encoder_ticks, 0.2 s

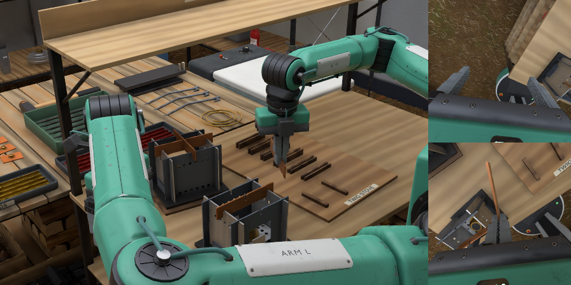R joints 96 30 -84 111 -82 96 -53, 502 -70 182, 0 1 -100, -72 -70 0, 2. L joints 111 58 -99 99 -78 97 -138, 579 349 225, 0 0 -100, 0 -100 0, 110. Torso joints 528. Base. Camera -44 914 820, 53 -71 -47, -81 -59 -2
3140,2390,1092,3309,1116,3140,1450,2,3307,2703,925,3177,1163,3150,474,110,528,0,0,2048

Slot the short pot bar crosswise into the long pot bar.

3148,2325,1101,3279,1119,3148,1384,0,3308,2703,926,3176,1165,3151,474,110,528,0,0,2048
